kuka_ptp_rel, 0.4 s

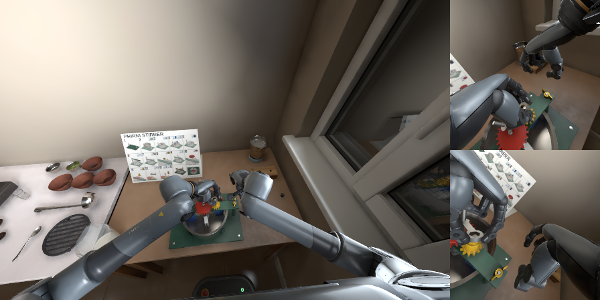R joints 9 38 -49 124 4 -72 51, 463 -86 204, 0 1 -100, 98 21 0, 24, tips 17 18 108, 26 74 109, 6 44 75, -13 40 66. L joints 8 39 -47 125 29 -60 46, 421 14 201, -23 -34 -91, -92 39 9, 19, tips 18 -32 123, 25 -64 125, 6 -72 125, -13 -41 58. Torso joints 803. Base. Head -4 46. Camera 131 -6 798, 69 -5 -72, -7 -100 0

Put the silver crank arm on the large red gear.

R: PTP_REL {A1 0.06, A2 -0.04, A3 0.00, A4 -0.09, A5 0.04, A6 0.00, A7 -0.02}
L: PTP_REL {A1 -1.04, A2 -4.05, A3 -4.17, A4 0.45, A5 -16.68, A6 -6.72, A7 7.60}
L: GRIP(2.4)
L: SET_middle({middle_x 0.0, middle_y 2.1, middle_z -0.9})
